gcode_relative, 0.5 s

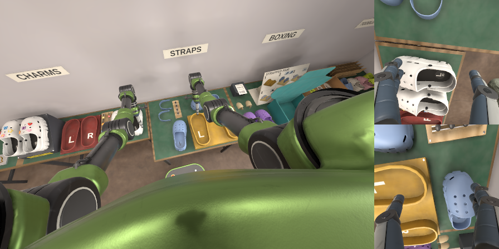R 604 -217 939, 3 -3 -100, 100 -7 3, 126, tips 0 -75 146, 12 74 147, -12 74 147. L 600 221 944, 0 0 -100, -100 0 0, 126, tips 0 75 145, 12 -74 147, -12 -74 147. Base. Camera 94 -15 1799, 39 -10 -92, -25 -97 0

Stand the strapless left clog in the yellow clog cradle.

T1 G91 G1 X-28.6 Y60.2 Z-1.1 A-2.7 B-5.6 C-41.9 S126.1
T2 G91 G1 X-0.2 Y-0.7 Z0.5
